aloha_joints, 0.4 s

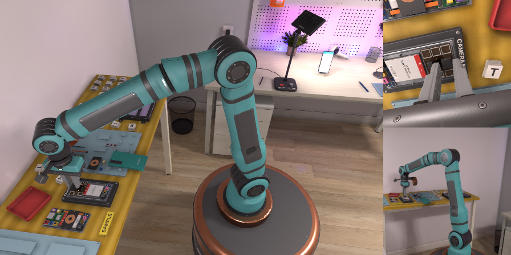R joints -34 9 102 0 68 111, 621 372 44, 0 0 -100, 98 22 0, 19. Camera 63 769 809, 24 -70 -67, -95 -32 0
[-0.586, 0.163, 1.783, 0.000, 1.188, 1.939, 0.17]

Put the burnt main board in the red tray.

[-0.586, 0.168, 1.795, 0.000, 1.171, 1.939, 0.17]
